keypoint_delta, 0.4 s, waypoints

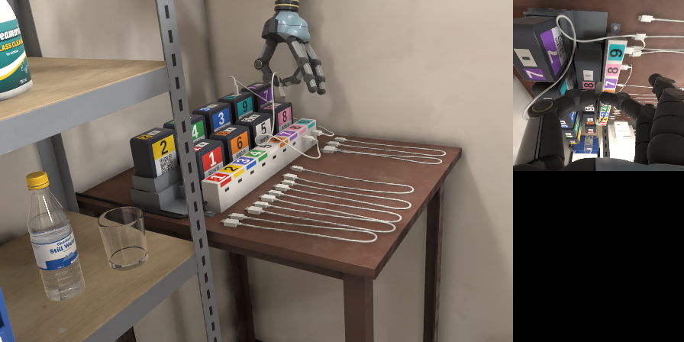R 35 314 1338, -15 96 -24, 85 -1 -53, 4, tips 0 -15 159, 30 94 176, 0 12 160, -30 102 174. Base. Camera 484, -3 37 93, 100 9 0

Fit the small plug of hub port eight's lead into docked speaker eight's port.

R499505500502499499494500504t500508494i500499501m500490495r500498501 B500500500
